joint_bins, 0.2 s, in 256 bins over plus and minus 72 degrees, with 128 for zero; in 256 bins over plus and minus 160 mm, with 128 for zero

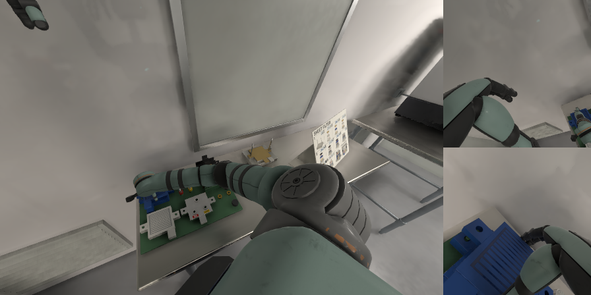R joints 47 22 -56 71 39 -88 105, 559 -125 70, 2 -2 -100, 93 -37 3, 81, tips 14 -17 100, 17 95 101, 3 95 103. L joints 140 24 -79 53 142 -119 100, 424 -75 688, 0 0 -100, -100 0 0, 81, tips 13 10 103, 18 -89 104, 3 -90 105. Torso joints 441. Base. Head -46 41. Camera 54 -61 692, 52 -54 -66, -72 -70 0

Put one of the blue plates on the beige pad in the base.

130 138 134 142 146 114 123 255 128 128 128 128 128 128 128 128 128 128 128 128 127 128 128 128 255 128 128 128 128 128 128 128 128 128 128 128 128 128 128 128
